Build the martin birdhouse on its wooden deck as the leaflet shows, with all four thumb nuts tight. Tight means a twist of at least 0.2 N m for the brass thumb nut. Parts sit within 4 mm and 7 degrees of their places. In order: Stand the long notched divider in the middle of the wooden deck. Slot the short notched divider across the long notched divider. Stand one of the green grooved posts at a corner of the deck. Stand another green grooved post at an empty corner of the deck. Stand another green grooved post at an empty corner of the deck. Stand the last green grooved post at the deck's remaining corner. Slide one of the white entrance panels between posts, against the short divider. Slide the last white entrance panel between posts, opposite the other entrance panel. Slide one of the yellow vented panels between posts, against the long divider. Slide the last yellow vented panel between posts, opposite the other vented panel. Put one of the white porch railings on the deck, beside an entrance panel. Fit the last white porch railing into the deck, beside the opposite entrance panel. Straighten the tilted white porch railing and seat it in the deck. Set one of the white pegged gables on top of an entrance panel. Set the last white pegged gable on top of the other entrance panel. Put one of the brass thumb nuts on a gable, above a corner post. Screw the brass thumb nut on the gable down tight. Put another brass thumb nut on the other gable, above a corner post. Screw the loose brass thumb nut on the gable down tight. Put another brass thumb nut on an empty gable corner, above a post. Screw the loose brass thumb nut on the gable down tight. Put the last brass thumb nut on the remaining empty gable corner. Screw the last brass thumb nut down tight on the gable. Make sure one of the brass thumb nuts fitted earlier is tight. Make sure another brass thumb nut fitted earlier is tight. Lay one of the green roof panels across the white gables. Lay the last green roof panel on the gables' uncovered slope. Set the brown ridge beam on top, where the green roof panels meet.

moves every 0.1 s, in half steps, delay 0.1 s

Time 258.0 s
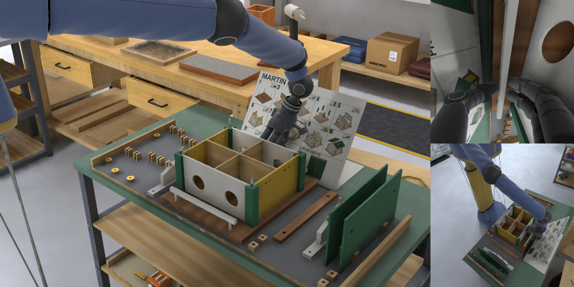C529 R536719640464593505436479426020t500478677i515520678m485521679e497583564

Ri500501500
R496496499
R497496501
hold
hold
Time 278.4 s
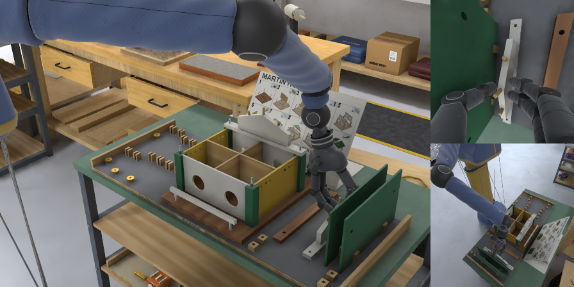C529 R578714556526593476431536563023t500477676i515522678m485522678e512570498

R496498499
R498496499
Rt500503500i500496500m500496500
Rt500504500m500495500
Rt500504500i500496500m500495500
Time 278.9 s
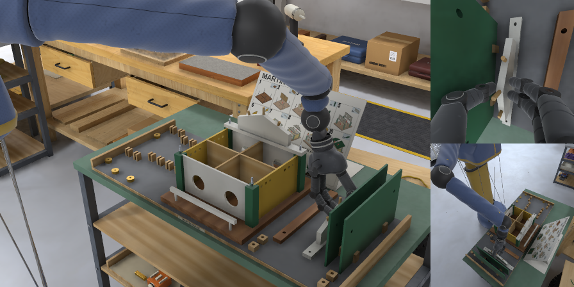C529 R578715556527593476431536563020t500478676i515521678m485520678e512570498

Rt500504500i500496500m500494499
Rt500499500i500496500m500499499
Rt500499500i500495500
Rt500506498i500496499m500495498
Rt500520492i500488495m500485495
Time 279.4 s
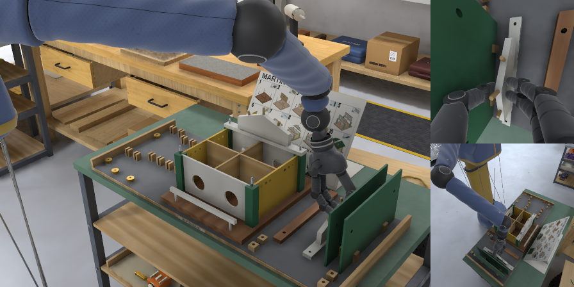C529 R578715556527593476431536563015t500479677i515516678m485517678e512570498

Rt500530485i500480491m500478491
Rt500530484i500478489m500476489
Rt500529485i500477489m500475489
Rt500526487
Ri500476488m500474488
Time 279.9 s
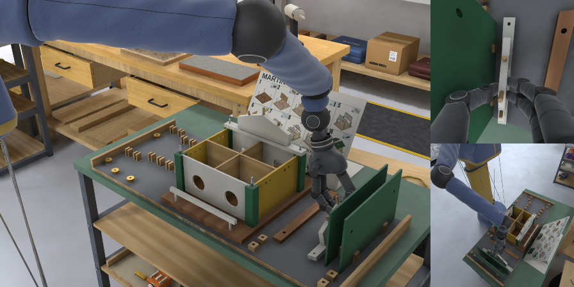C529 R578715556527593476431536563008t500486674i515516678m485516678e512570498

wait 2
R497484501
R497466501
R496438501e502470494
R491414501500498500500e502456484
R478402507499490502500e501450475
